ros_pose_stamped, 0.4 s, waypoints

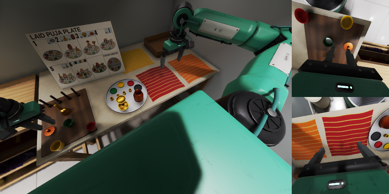R 430 -399 907, 0 0 -100, 0 100 0, 110. L 442 257 851, 0 -1 -100, 1 100 -1, 38. Base. Head -32 57. Camera 113 -37 1260, 46 -29 -84, -53 -85 0
right_pose: {position: {x: 0.4301, y: -0.3986, z: 0.9075}, orientation: {x: 0.000, y: -1.000, z: -0.001, w: 0.001}}
right_gripper: {position: 0.1100}
left_pose: {position: {x: 0.4425, y: 0.2572, z: 0.8511}, orientation: {x: -0.005, y: -1.000, z: 0.004, w: 0.000}}
left_gripper: {position: 0.0378}
base: {forward: 0.0000, left: 0.0000, turn_left: 0.000}
head: {pan: -0.555, tilt: 0.996}

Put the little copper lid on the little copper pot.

right_pose: {position: {x: 0.4301, y: -0.3985, z: 0.9073}, orientation: {x: 0.000, y: -1.000, z: -0.001, w: 0.001}}
left_pose: {position: {x: 0.4518, y: 0.2954, z: 0.8160}, orientation: {x: -0.004, y: -1.000, z: 0.002, w: 0.000}}
base: {forward: 0.0001, left: 0.0001, turn_left: 0.000}
